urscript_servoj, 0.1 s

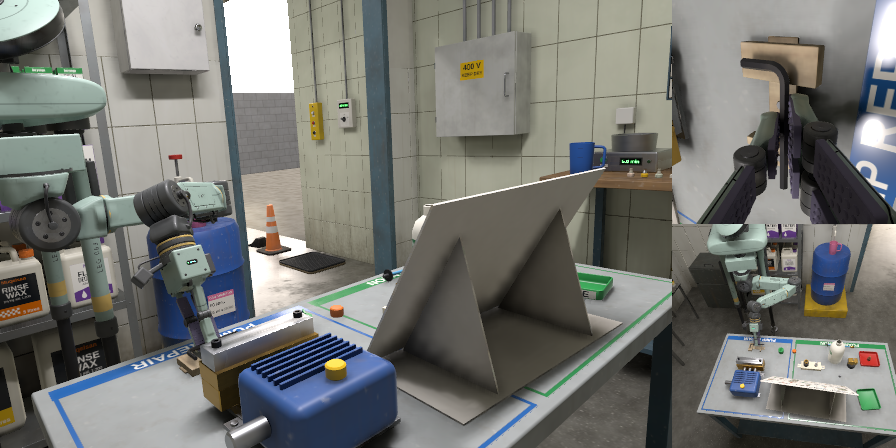R joints -81 88 81 138 106 77 44, 660 49 33, 48 -9 -87, -85 18 -49, 5. Torso joints 586. Base. Camera 1293 -399 361, -60 77 -20, 79 60 -6
servoj([-1.4137, 1.5407, 1.4193, 2.4014, 1.8498, 1.3407, 0.7688])
rq_move(244)
set_torso([0.586])
set_base([0.000, 0.000, 0.0000])

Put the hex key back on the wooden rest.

servoj([-1.4155, 1.5343, 1.4337, 2.4034, 1.8651, 1.3353, 0.7678])
rq_move(255)
set_base([0.000, 0.000, 0.0004])
